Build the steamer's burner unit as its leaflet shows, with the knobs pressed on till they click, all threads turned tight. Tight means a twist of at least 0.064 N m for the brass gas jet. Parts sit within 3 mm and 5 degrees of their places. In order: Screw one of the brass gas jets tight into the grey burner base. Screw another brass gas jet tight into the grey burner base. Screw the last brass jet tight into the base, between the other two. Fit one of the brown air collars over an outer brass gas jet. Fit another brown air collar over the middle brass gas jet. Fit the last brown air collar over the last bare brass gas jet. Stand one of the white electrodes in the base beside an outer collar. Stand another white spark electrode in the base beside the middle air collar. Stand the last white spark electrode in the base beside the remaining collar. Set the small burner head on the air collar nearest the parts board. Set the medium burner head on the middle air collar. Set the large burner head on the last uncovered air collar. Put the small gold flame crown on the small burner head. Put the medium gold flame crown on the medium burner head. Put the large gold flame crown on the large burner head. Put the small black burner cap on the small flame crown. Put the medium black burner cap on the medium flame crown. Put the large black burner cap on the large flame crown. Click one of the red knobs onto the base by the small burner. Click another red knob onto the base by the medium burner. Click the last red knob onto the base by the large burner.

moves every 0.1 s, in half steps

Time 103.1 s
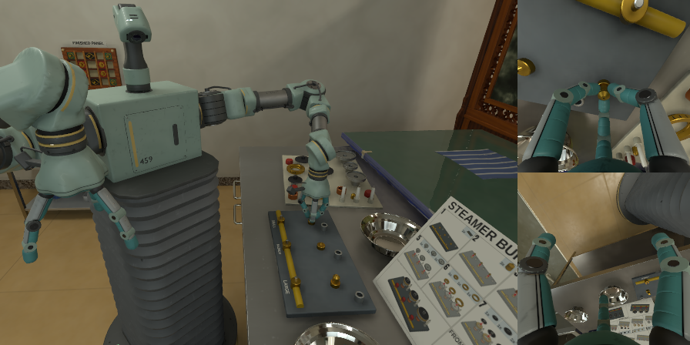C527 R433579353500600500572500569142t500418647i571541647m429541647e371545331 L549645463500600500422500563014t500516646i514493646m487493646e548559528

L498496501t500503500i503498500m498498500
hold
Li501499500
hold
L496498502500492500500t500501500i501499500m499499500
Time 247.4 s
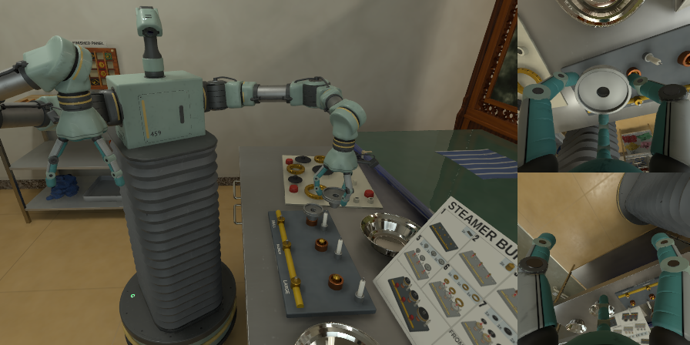C527 R409579406500600500583500556142t500418647i571541647m429541647e344544395 L561616449500600500528500404077t500546646i542477646m461477646e552555522

L427516369
L442544399
L463562436
L479564466
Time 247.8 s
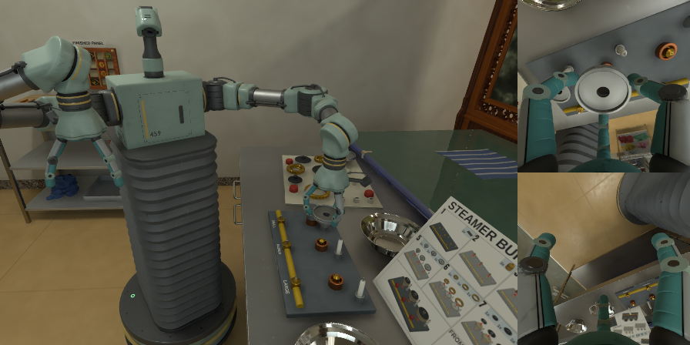C527 R409579405500600501583500556142t500418647i571541647m429541647e344544395 L552623433500600500528500404077t500547646i542477646m461477646e546558504

L491550486
hold
hold
hold
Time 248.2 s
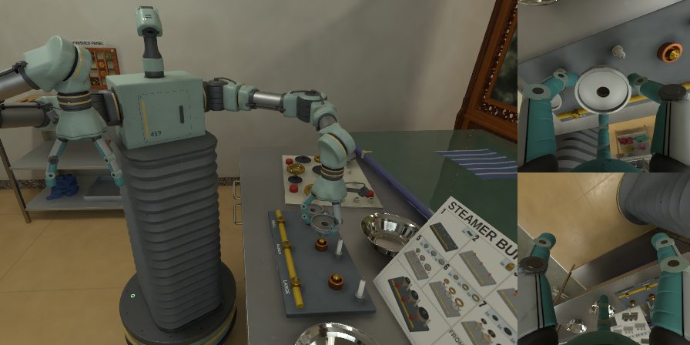C527 R409579406500600500583500556142t500418647i571541647m429541647e344544395 L551628431500600500528500404077t500547646i542477646m461477646e546562502

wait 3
Li486508498m512508498
L500498504
hold
L500498504
hold
hold
L499512503
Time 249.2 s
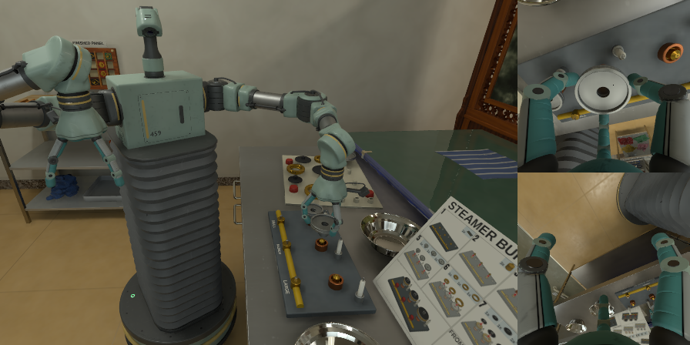C527 R409579406500600501583500556142t500418647i571541647m429541647e344544395 L552629432500600500528500404077t500546646i542476646m460477646e546563502

L499526503
L499534503
L499534503
L499532503
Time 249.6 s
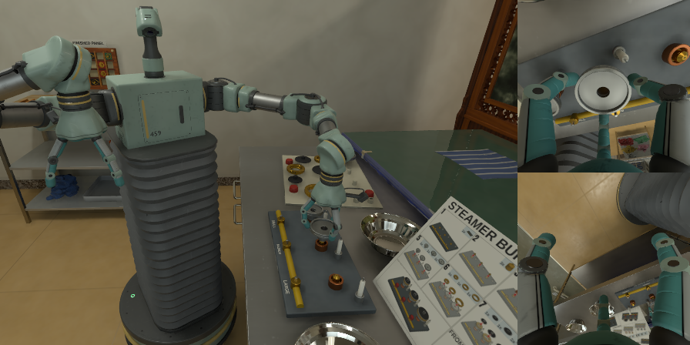C527 R409579406500600501583500556142t500418647i571541647m429541647e344544395 L552633432500600500528500404077t500547646i542476646m460477646e546565502

L499530503
L499520503
hold
hold
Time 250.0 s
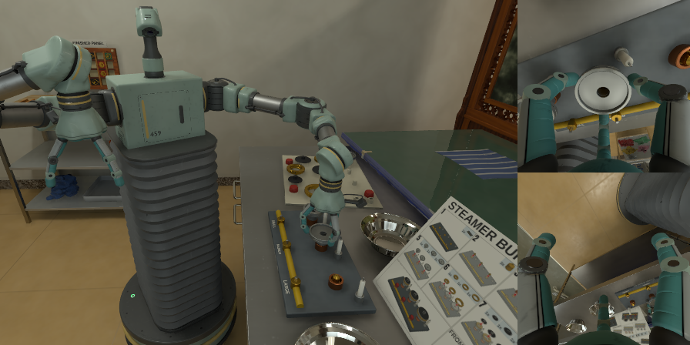C527 R409579406500600501583500556142t500418647i571541647m429541647e344544395 L552638432500600500528500404077t500546646i542476646m460477646e546568502

hold
Lt500492499i490507499m510506499
Lt500497500i497502500m503502500
L499496503t500501500i501500500m499500500
L499494503t500502500i502499500m498499500
Lt500503500i503498500m497499500
L499488503t500504500i504498500m497498500
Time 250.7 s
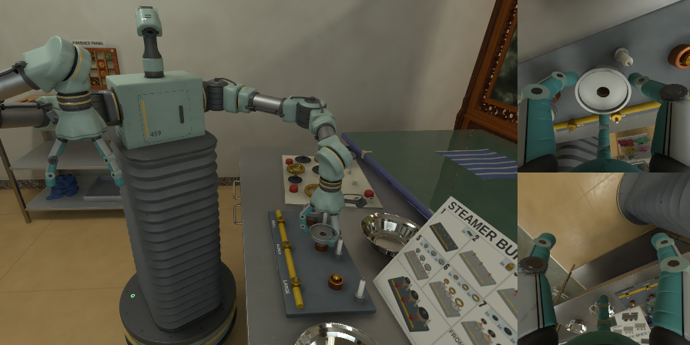C527 R409579406500600501583500556142t500418647i571541647m429541647e344544395 L552637432500600500528500404083t500549646i544475647m458476647e546568502

L499468503t500512500i510494500m490494500
L502442508t500515500i511493500m487492500
L510422535
L522418571
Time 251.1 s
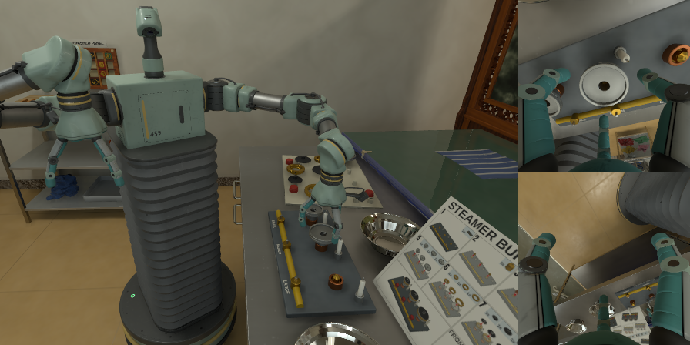C527 R409579406500600501583500556142t500418647i571541647m429541647e344544395 L552631433500600500528500404109t500563647i555468647m446469647e546564503

L538438613
L548466643
L553490661
L556504666
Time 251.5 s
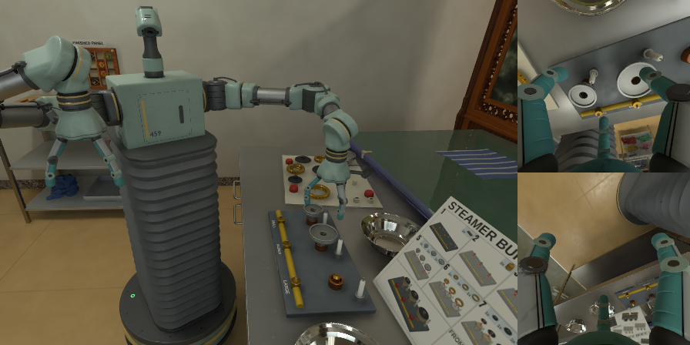C527 R409579406500600501583500556142t500418647i571541647m429541647e344544395 L559624452500600500528499404113t500565647i556467647m444468647e552559523

L556508666
L556510666
L556510666
L557510668
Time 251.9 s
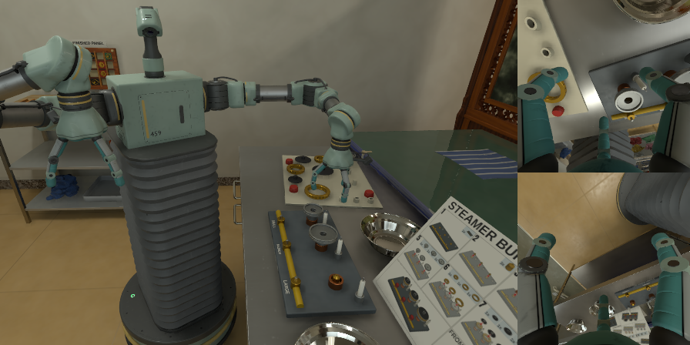C527 R409579406500600501583500556142t500418647i571541647m429541647e344545395 L568625477500600499528499404113t500565647i556467647m444468647e554560547

L557508668
L554508667
L554510667
L554510667
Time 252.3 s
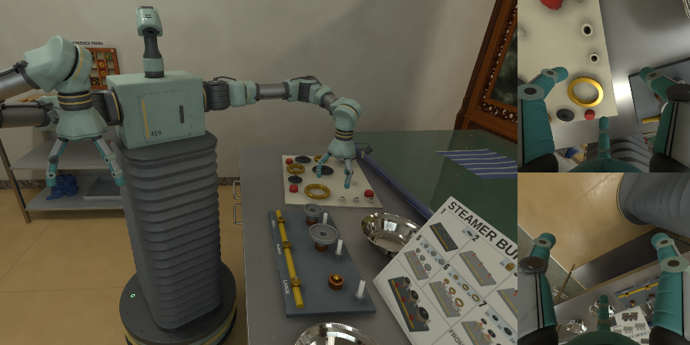C527 R409579406500600500583500556142t500418647i571541647m429541647e344545395 L576627500500600499528499404113t500565647i556467647m444468647e550562569

L556510666
L556508666
L556508666
L556508666
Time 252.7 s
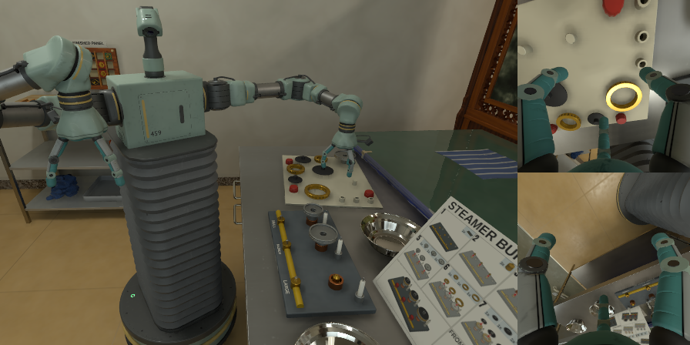C527 R409579406500600500583500556142t500418647i571541647m429541647e344545395 L587629529500600499528499404113t500565647i556467647m444468647e543564585

L554510667
L554510667
L554508667
Re502498499 L556508666e481508526
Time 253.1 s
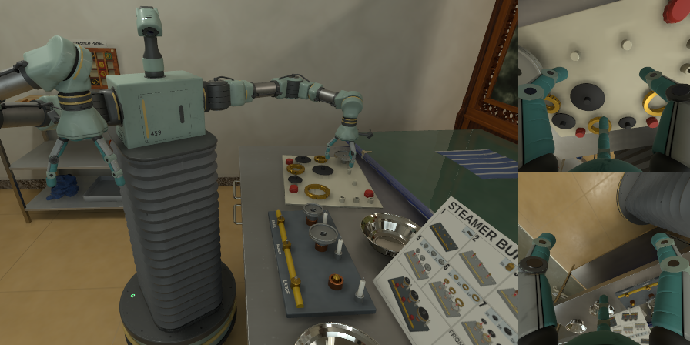C527 R409579406500600500583500556142t500418647i571541647m429541647e344545395 L595631551500600499528499404113t500565647i556467647m444468647e537565594

L553508661e491508513
L550508653
L544506636
L537504617
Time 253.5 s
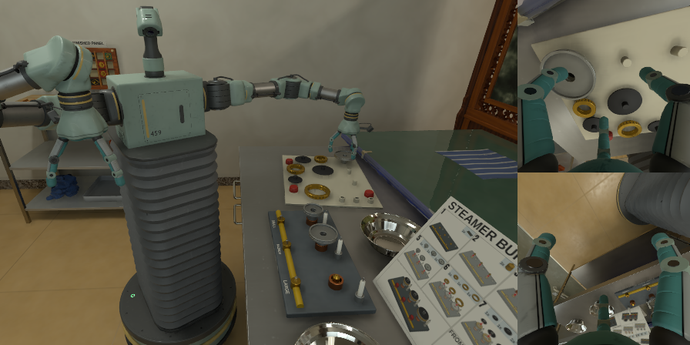C527 R409579406500600500583500556142t500418647i571541647m429541647e344544395 L605633579499600499528499404113t500565647i556467647m444468647e536566595

L529502590
L520500566
L511498541
hold
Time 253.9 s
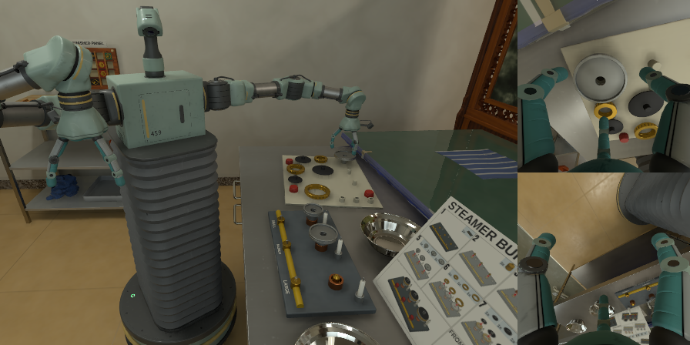C527 R409579406500600500583500556142t500418647i571541647m429541647e344544395 L609634591500600499528500404113t500565647i556467647m444468647e539566591

hold
hold
hold
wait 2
L496496497
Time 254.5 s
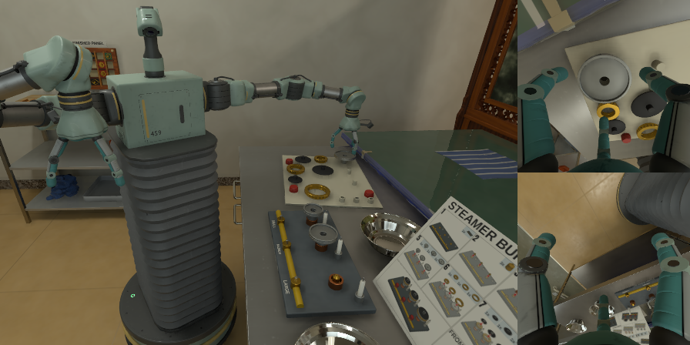C527 R409579406500600500583500556142t500418647i571541647m429541647e344544395 L609634592500600500528500404113t500565647i556467647m444468647e539566591

hold
L495496498
hold
hold
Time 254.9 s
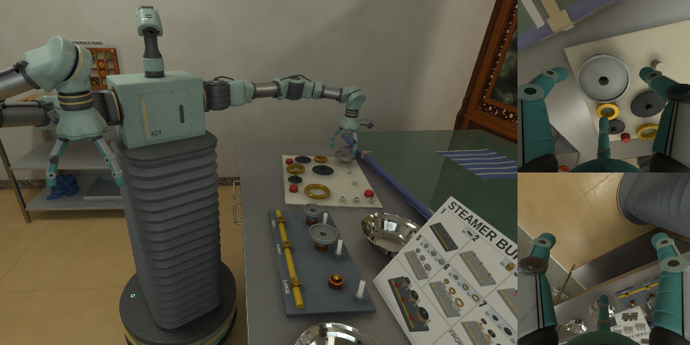C527 R409579406500600500583500556142t500418647i571541647m429541647e344544395 L609634591500600500528500404113t500565647i556467647m444468647e539566592

hold
L497520499
L497542499
L497554499
L498552501
